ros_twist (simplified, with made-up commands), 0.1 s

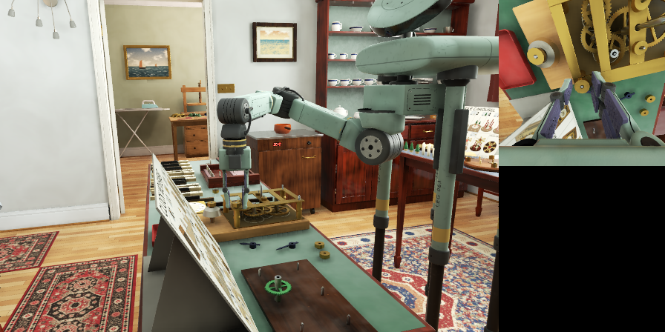R 669 8 108, 0 0 -100, -98 20 0, 33. Base. Camera 865 943 415, -24 -95 -22, -97 25 -2

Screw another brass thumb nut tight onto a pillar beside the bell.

twist: {linear: {x: 0.000, y: 0.000, z: 0.000}, angular: {x: 0.00, y: 0.00, z: 2.10}}
gripper: {position: 0.033}
cmd_vel: {linear: {x: 0.000, y: 0.000}, angular: {z: 0.00}}
